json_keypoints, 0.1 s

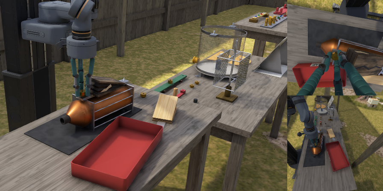R 382 -287 144, 0 0 -100, -67 74 0, 25. Base. Camera 994 -1246 638, -33 85 -40, 92 39 6
{"arm": {"points": [381.9, -286.8, 263.9, 397.1, -303.7, 143.9, 366.9, -270.0, 143.9]}, "base": [0.0, 0.0, 0.000]}

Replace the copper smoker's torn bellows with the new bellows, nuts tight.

{"arm": {"points": [381.9, -286.7, 263.8, 398.7, -293.0, 143.8, 365.1, -280.4, 143.8]}, "base": [0.0, 0.1, 0.000]}
